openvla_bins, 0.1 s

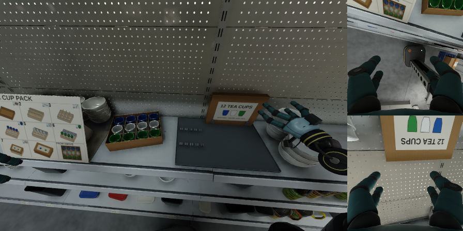R 413 -28 460, -11 -67 74, -99 7 -7, 100, tips 18 -58 131, 19 58 131, -19 58 131, -19 -58 131. L -427 134 258, 17 64 75, 97 -23 -2, 100, tips 19 58 131, 19 -58 131, -19 -58 131, -19 58 131. Base. Head -8 42. Camera 524, 0 -74 -67

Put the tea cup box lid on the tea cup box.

128 128 128 128 128 128 227 128 128 128 128 128 128 128 128 128 128 128 128 152 111 147 134 141 108 227 128 128 128 128 128 128 128 128 128 128 128 128 128 128 128 128 128
